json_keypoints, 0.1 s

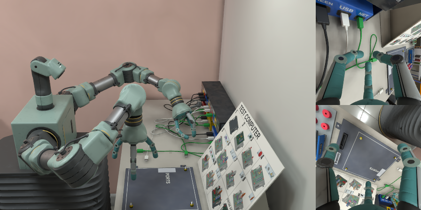R 389 -271 164, 0 0 -100, 0 100 0, 142, tips 0 -82 147, 71 41 147, -71 41 147. L 628 95 62, 35 -63 -69, 39 -58 72, 26, tips 0 21 147, 19 -11 147, -18 -11 147. Base. Camera 446 -1233 805, 2 91 -41, 100 -2 0
{"right": {"points": [389.0, -270.8, 284.2, 388.8, -351.7, 164.1, 388.8, -189.6, 164.3], "thumb": [0.0, -81.8, 146.7], "index": [70.7, 40.8, 146.7], "middle": [-70.7, 40.8, 146.7]}, "left": {"points": [585.1, 170.7, 145.5, 636.5, 81.9, 79.0, 618.6, 108.7, 45.6], "thumb": [0.0, 20.7, 147.0], "index": [18.7, -10.8, 146.7], "middle": [-18.2, -10.9, 147.1]}, "base": [0.0, 0.0, 0.000]}

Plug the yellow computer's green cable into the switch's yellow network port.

{"right": {"points": [389.0, -270.9, 284.1, 388.8, -352.0, 164.1, 388.8, -189.9, 164.1]}, "left": {"points": [593.5, 176.2, 131.9, 616.6, 71.2, 73.9, 608.9, 99.5, 38.1], "index": [18.6, -10.9, 146.2], "middle": [-18.1, -11.0, 147.1]}}
